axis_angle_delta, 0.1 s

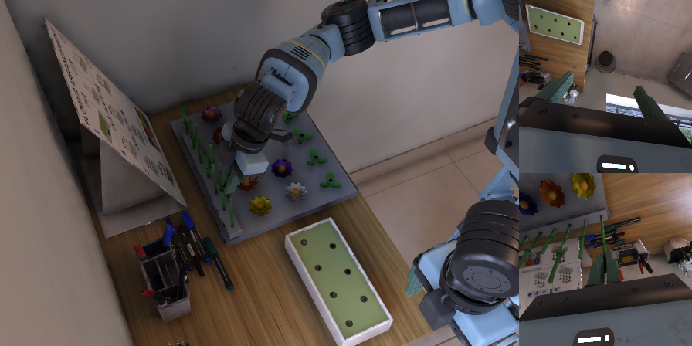R 597 -273 201, 34 0 -94, 1 100 0, 6. L 500 207 466, 0 0 -100, 0 100 0, 110. Base. Camera 812 362 1178, -24 -53 -81, -91 41 -1

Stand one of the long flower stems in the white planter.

right position: 0.0 0.0 1.6; rotation: -0.70 -0.62 -0.36 0.1; gripper: 0.0
left position: 0.0 0.0 0.0
base: 0.0 0.0 0.0
